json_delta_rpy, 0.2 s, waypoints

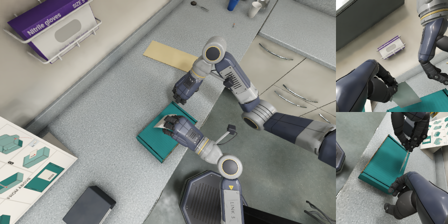R 505 -367 132, -4 -24 -97, 43 87 -24, 25, tips 15 27 125, 21 67 126, 4 66 125, -12 68 122, -27 70 109. L 531 -221 181, 67 -28 -69, -68 13 -72, 0, tips 15 -41 123, 21 -49 125, 5 -52 125, -11 -43 119, -28 -49 109. Base. Camera 499 -27 694, 9 -39 -91, -93 -37 6

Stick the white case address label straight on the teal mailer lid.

{"right": {"position": {"x": 0.2, "y": -0.4, "z": -0.3}, "thumb": {"thumb_x": 0.0, "thumb_y": 0.1, "thumb_z": 0.0}, "index": {"index_x": 0.0, "index_y": -0.2, "index_z": 0.0}, "middle": {"middle_x": 0.0, "middle_y": -0.1, "middle_z": 0.0}, "little": {"little_x": 0.0, "little_y": 0.2, "little_z": 0.0}}, "left": {"position": {"x": 1.3, "y": -1.3, "z": -8.8}, "rotation": {"roll": -0.2, "pitch": -0.6, "yaw": 0.0}, "thumb": {"thumb_x": 9.0, "thumb_y": -34.0, "thumb_z": -20.0}, "index": {"index_x": -3.2, "index_y": 28.4, "index_z": -16.5}, "middle": {"middle_x": 0.1, "middle_y": 14.0, "middle_z": -8.2}, "ring": {"ring_x": 0.0, "ring_y": -0.1, "ring_z": 0.1}, "little": {"little_x": 0.1, "little_y": -0.4, "little_z": 0.0}}, "base": {"forward": -0.1, "left": 0.1, "turn_left": 0.0}}
